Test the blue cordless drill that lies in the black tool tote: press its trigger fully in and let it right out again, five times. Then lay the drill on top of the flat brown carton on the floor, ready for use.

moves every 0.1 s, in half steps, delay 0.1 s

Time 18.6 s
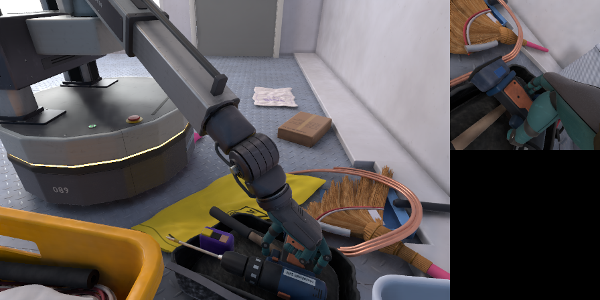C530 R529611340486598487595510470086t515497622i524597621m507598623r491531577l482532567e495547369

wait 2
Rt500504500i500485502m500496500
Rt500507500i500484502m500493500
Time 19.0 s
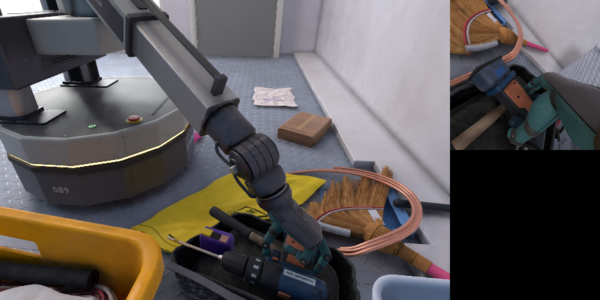C530 R529611340486598487595510470085t515497622i524597621m507598623r491531578l482532570e495547369

Rt500507500i500486501m500490500
Rt500499500i500496500m500489500
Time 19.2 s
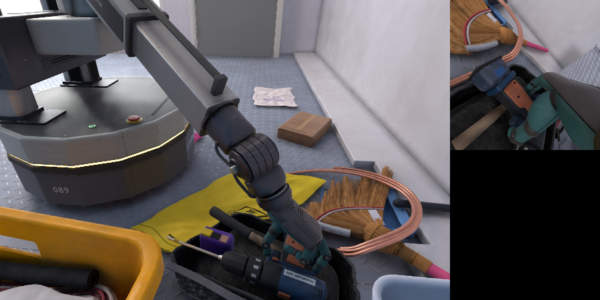C530 R529611340486598487595510470077t515499622i524588622m507594623r491531579l482532570e495547369

Rm500489500
Rt501509501i499492501m500499500r500500498
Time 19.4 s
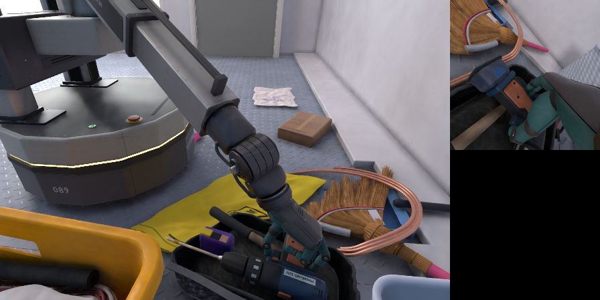C530 R529611340486598487595510470072t515500622i524587622m507588623r491531579l482532570e496547369

Rt501521500i499488501m500497500r500499496l501500497
Rt501528498i499485500m499493499l502499496
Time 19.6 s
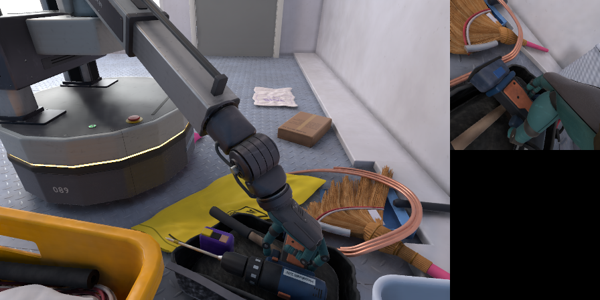C530 R529611340486598487595510470073t515498622i524586622m507586623r491531578l482532570e496547369

Rt501523499i499484500m499491499r500499496
Rt502521498i498480499m500488498r500499496l501499496
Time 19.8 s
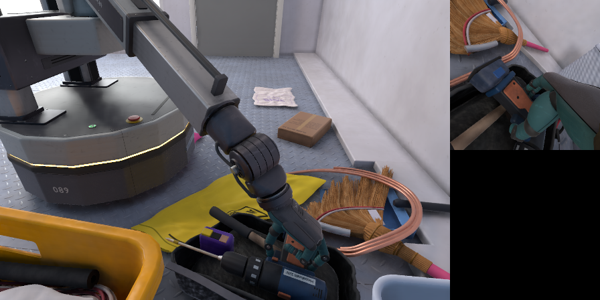C530 R529611340486598487595510470064t514506622i524585623m506586623r491531576l483532567e496546369

Rr500499496l501499496
Rr500499496l501499496
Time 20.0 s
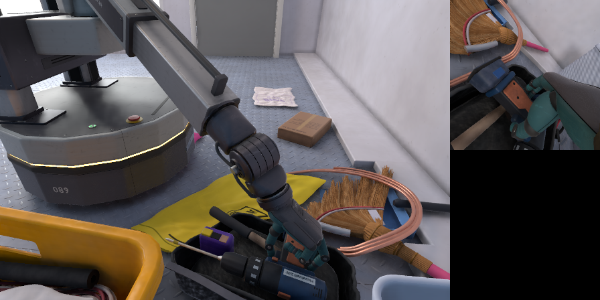C530 R529611340486598487595510470063t514506623i524584623m506584623r491530574l483531565e496546369

Rt502522497r500499496l501500496
Ri499483499m499491499r500499496
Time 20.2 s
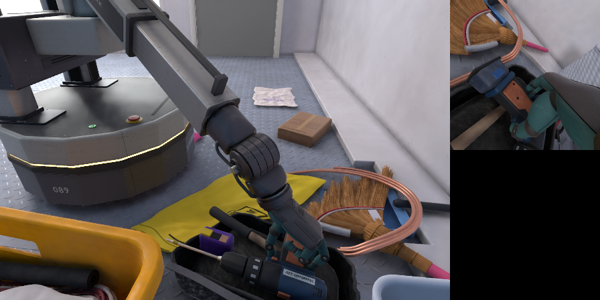C530 R529611340486598487595510470063t514506623i524584623m507584623r491529572l484530562e496546369

Rt501514499i499489500m500494499r500500498l500500499
Rt500502500i500498500m500499500r500500502l500500502
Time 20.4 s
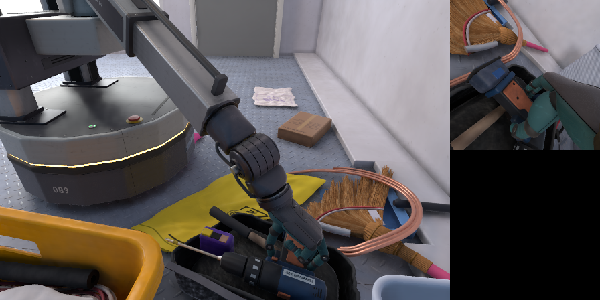C530 R529611340486598487595510470063t514506623i524584623m506584623r492529570l484530560e496546369

Rt500499500i499500500m501500500l500500502
Rt500499500i499500500m500501500
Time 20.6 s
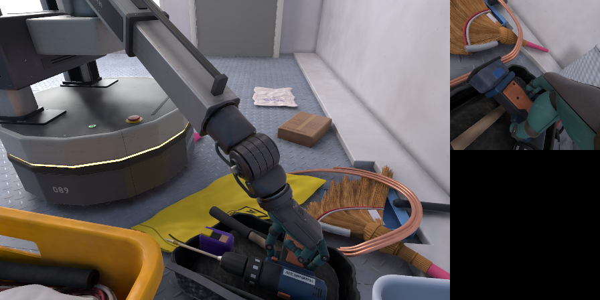C530 R529611340486598487595510470064t514506623i524585623m507585623r492529570l483530560e496546369

Rt500500499i500499501l500500501
Rt500501500i500499501m500499500
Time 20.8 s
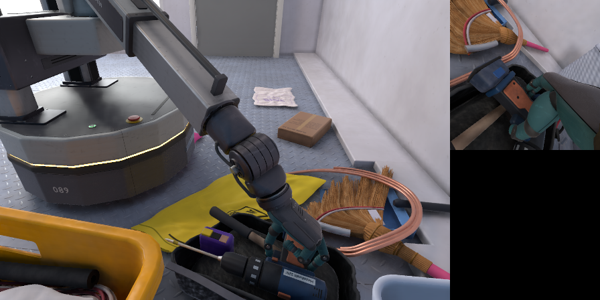C530 R529611340485598487595510470070t514502623i524587623m507587623r492529572l483530561e496546369

Rt500498500i500501500m500502500
Rt500497500i500505499m500508500r500501502l500500503
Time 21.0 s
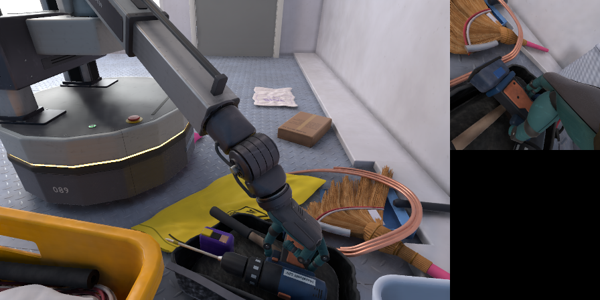C530 R529611340486598487595510470072t515501622i524589623m507587623r492529572l483530561e496546369

Rt500494499i499509498m500513500r500501503l499501505
Rt500493499i499511497r500502504
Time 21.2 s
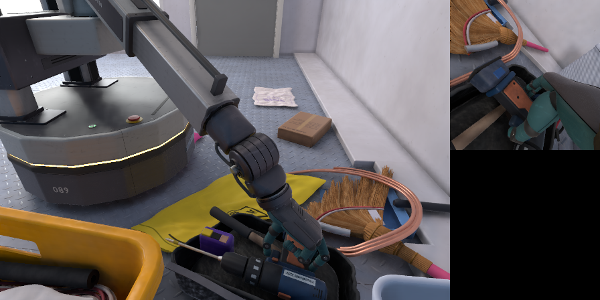C530 R529611340486598487595510470077t515498623i524591622m507590623r492529572l483530562e495546369

Rt501495499i500506498r500501503
Rt501500500i500501500r500501503l500502505
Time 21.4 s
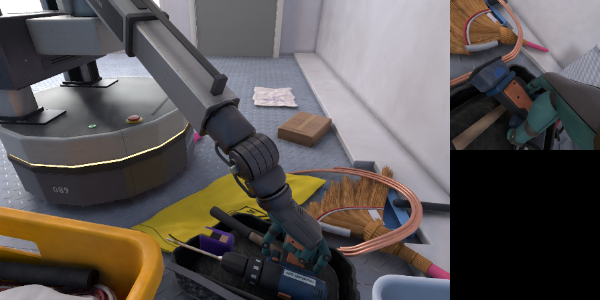C530 R529611340486598487595510470089t514494622i523598621m507599623r492530575l482531565e495547369

hold
Rt500502500
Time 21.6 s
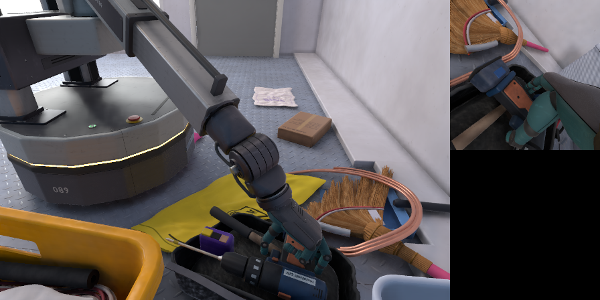C530 R529611340486598487595510470093t515493622i524600620m507600623r492531577l482531567e495547369

hold
hold
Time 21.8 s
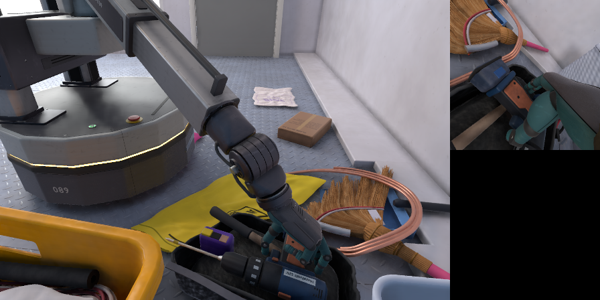C530 R529611340486598487595510470090t515495622i524599621m507600623r492531578l482532570e495547369

hold
R502500503496510501500
R502500506492520503500
R503498508491524504500
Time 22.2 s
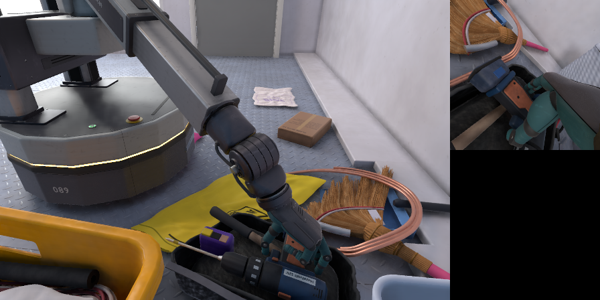C530 R529611341485598487594510467090t515495622i524599621m507600623r492531578l482532570e496547370

R502498506491522504500
R503500508491522504500
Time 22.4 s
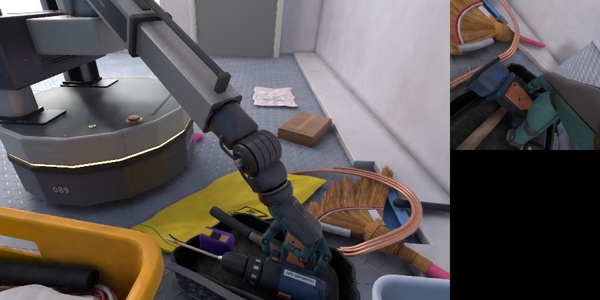C530 R529611341483597485591510459090t515495622i524599621m507600623r492531578l482532570e497547374

R506500508491522504500
R509500506495516503500
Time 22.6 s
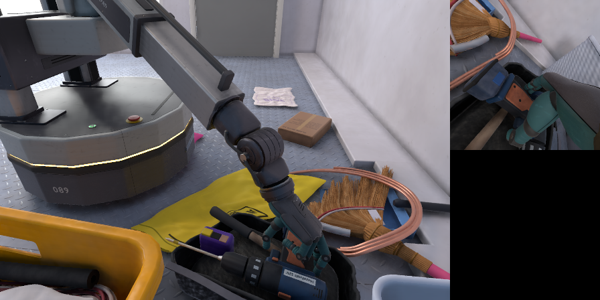C530 R529610342480597484587510452090t515495622i524599621m507600623r492531578l482532570e499547377

R513500506497508502500
hold
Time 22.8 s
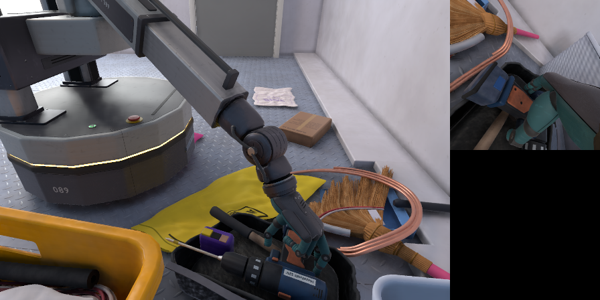C530 R530610343478596483584509446090t515495622i524599621m507600623r492531578l482532570e501547380

hold
hold
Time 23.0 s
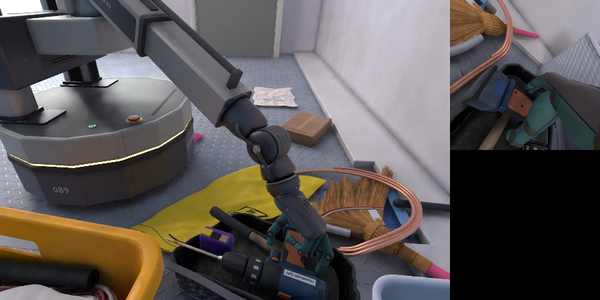C530 R531610343477596482583509445090t515495622i524599621m507600623r492531578l482532570e503547380

Rt500503500i500499500m500499500
Rt500507500i500495501m500495500
Rt500510500i500492502m500492500
Rt500511500m500490500
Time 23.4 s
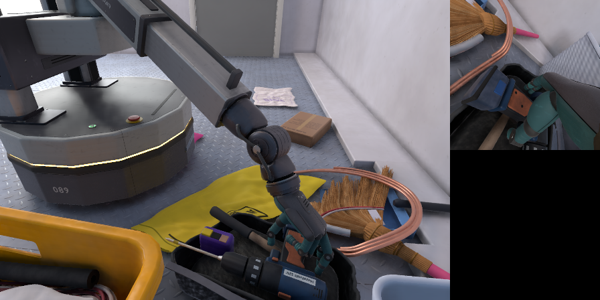C530 R531610343477596482583509445085t515498622i523597621m507599623r492531578l482532570e503547380

Rt500511500i500493501m500489500
Rt500510500i500492501m500489500
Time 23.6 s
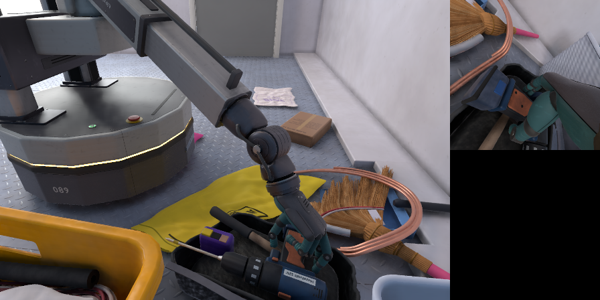C530 R531610343477596482583509445073t515504622i523592622m507593623r492531578l482532570e503547380

Rt500507500i500490500m500489500
Rt500505500i500489500m499500500
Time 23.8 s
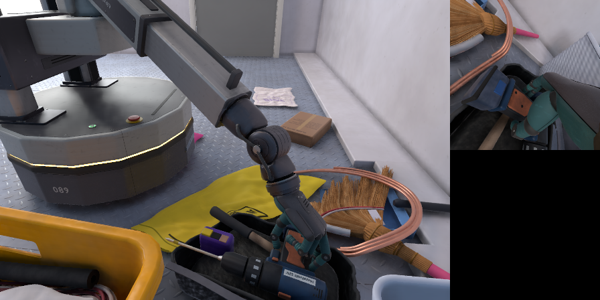C530 R531610343477596482583509445061t515511622i523588623m507586623r492531578l482532570e503547380

Ri500489500
Rt500495500i500497500m500498499
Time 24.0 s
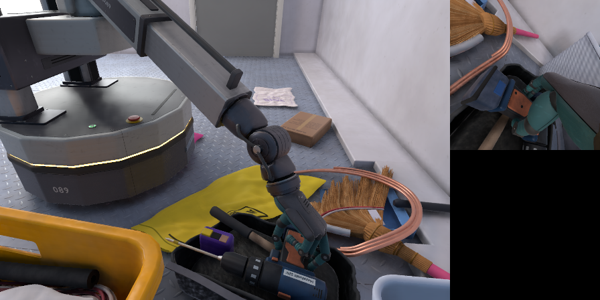C530 R531610343477596482583509445055t515513622i523581623m507585623r492531578l482532570e503547380

Rt501512498i499492500m500488498r500500497l500500499
Rt502531492i498483498m500480496r500499496l501499496
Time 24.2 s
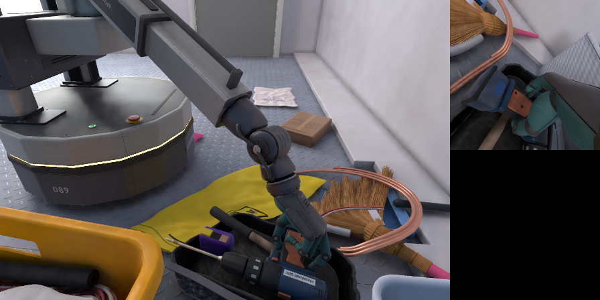C530 R531610343478596482583509445055t515513622i524580623m506586623r492531578l482532570e503547380

Rt504543485i498475496m499474493r500499496
Ri498475495r500499496l501499496
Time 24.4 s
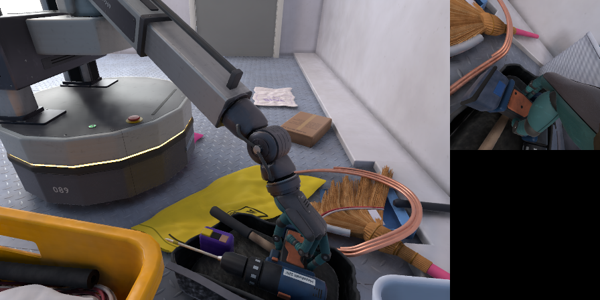C530 R531610343478596482583509445052t515515622i523579623m507584623r492531577l482532568e503547380

Rt505543483i498472494m499472492r500499496l501499496
Rr500499496l501500496
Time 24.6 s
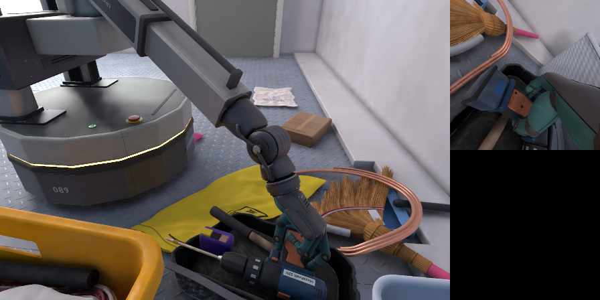C530 R531610343478596482583509445050t515516622i524578623m507583623r492530574l483531565e503547380

Rm499472492r500499496l501500496
Ri497473494r500499496l501500496
Rr500499496l501500496
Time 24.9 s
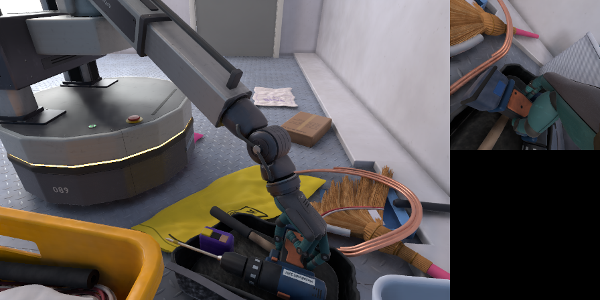C530 R531610343477596482583509445050t515515622i524578623m507583623r492529570l484531561e503547380

R500496500r500499496l500500497
R498488497t505544482r500500496
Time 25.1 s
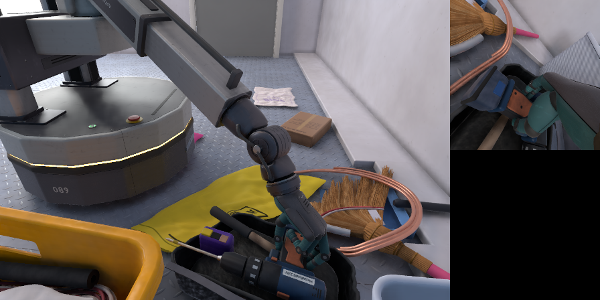C530 R531610343477596482583509445050t515515622i524578623m507582623r492529568l484531558e503547380

R498480494
R497472492
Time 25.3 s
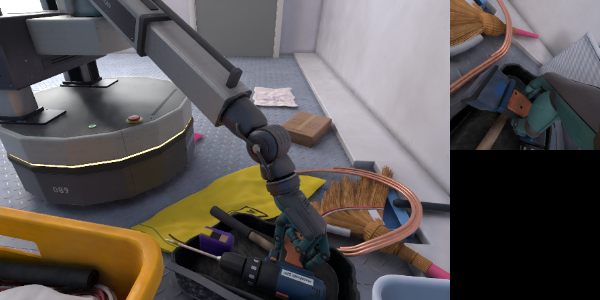C530 R531610342477596482583509445050t517515622i524577623m507582623r492528566l483531557e502546380

R499460491m499474492r500500497
R499450491
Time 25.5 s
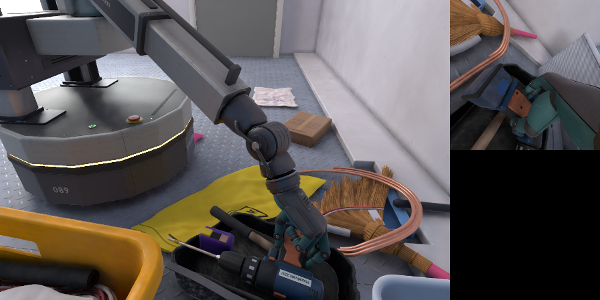C530 R531607342478596482583509445050t518514623i524577623m507581623r492529566l483531557e502545380

R500434493t500545481i497474495
R499428496m498477493
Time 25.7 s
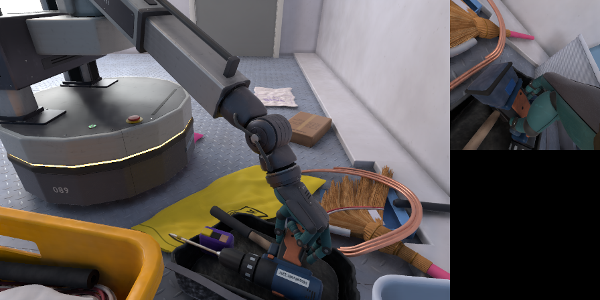C530 R530602341478596482583509445049t520514623i524577623m507580623r492528565l483531557e502541379

R499422496
R499422498
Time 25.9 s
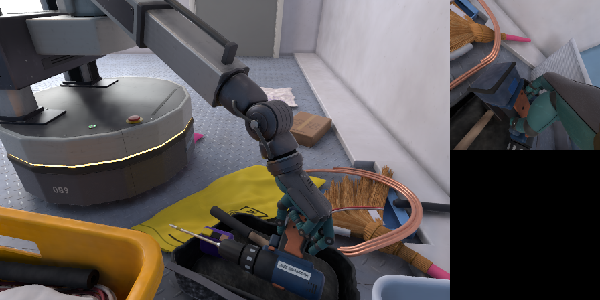C530 R530595340478596482583509445049t520514623i523578623m506580623r492528565l483531556e501535379

R501424497
R501434497t498545481i499473494
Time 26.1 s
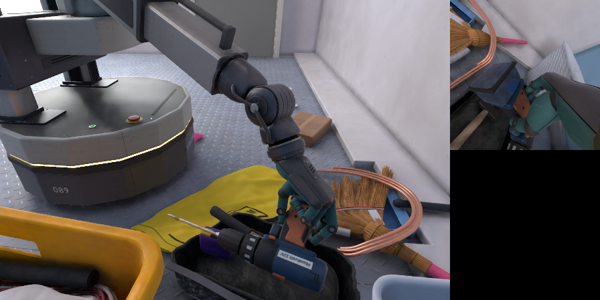C530 R530587340478596482583509445049t520515623i523578623m505580623r492528565l483531556e501528379

R501448497
R500460500t497545481
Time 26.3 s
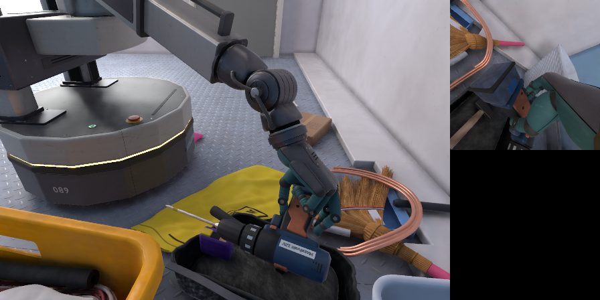C530 R530581340478596482583509445049t519515623i523578623m506580623r492528565l483531556e500522378

R500476500
hold
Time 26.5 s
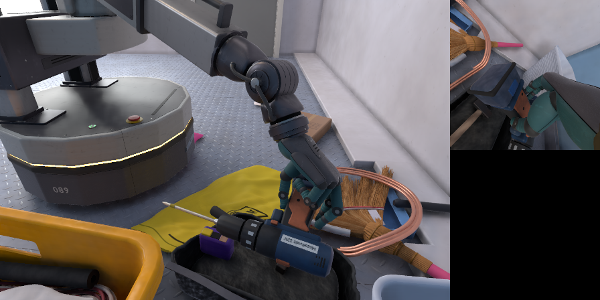C530 R530578340478596482583509445049t517515623i524577623m506580623r492528565l483531556e500519378

hold
hold
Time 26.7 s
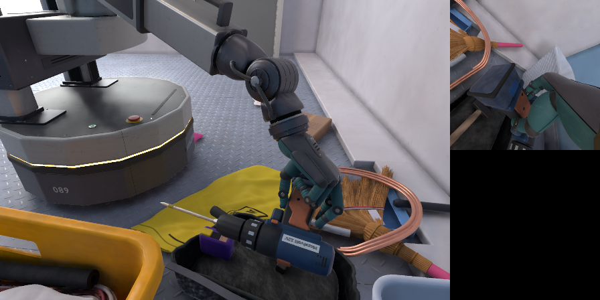C530 R530578339478596482583509445049t517515623i524577623m506580623r492528565l483531556e500519378

R504492514
R510492529
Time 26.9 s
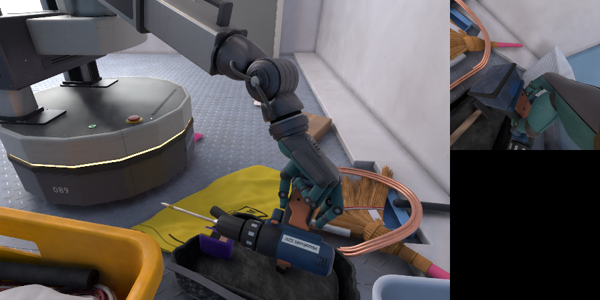C530 R530578339478596482583509445049t516515623i524577623m506581623r492528565l483531556e500519378

R515492548499498503500t500544482i498474495m500475492
R518492560499496503500
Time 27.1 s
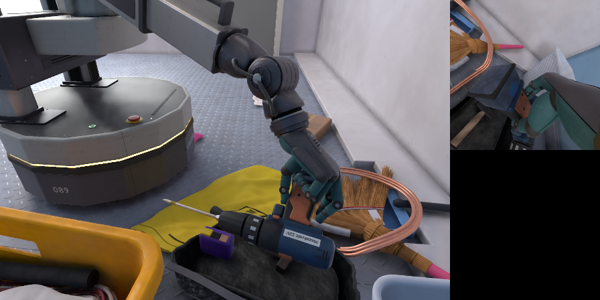C530 R531578343478596482583509445049t516515623i524577623m506581623r492528565l483531556e501518381

R524492575501496502500
R527492588501496502500
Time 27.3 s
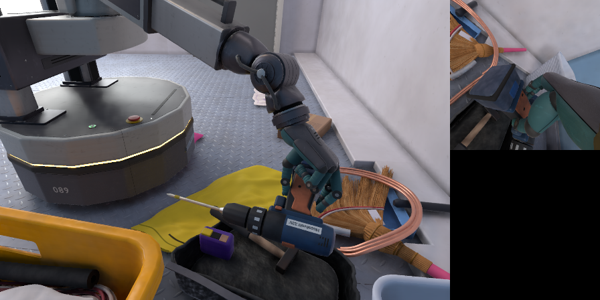C530 R533578350478596482584509446049t515515623i525577623m508581623r492528565l483531556e502518386

R532492601500494500500
R532492606500494500500
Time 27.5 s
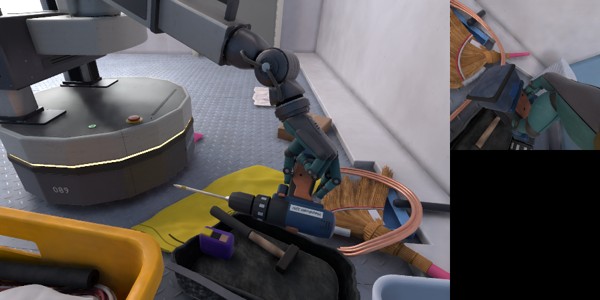C530 R537577360478596482585509448049t515515622i525577623m508581623r492528565l483531556e504518394

R533492610501494502500
R533490610501494502500
